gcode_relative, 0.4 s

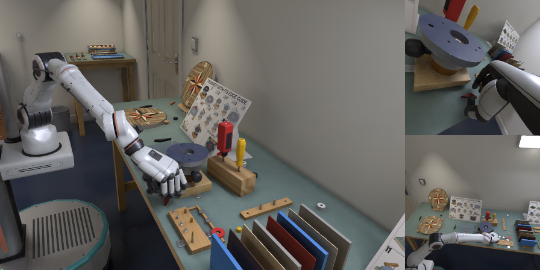R 428 -691 839, 6 -5 -100, 73 -68 8, 13, tips 24 43 155, 25 91 157, 9 62 105, -14 57 94, -30 55 84. Base. Camera 141 -1448 1434, 44 80 -41, 89 -46 4

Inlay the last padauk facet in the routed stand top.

G91 G1 X0.1 Y-1.4 Z-10.3 A0.0 B0.0 C0.0 S12.4
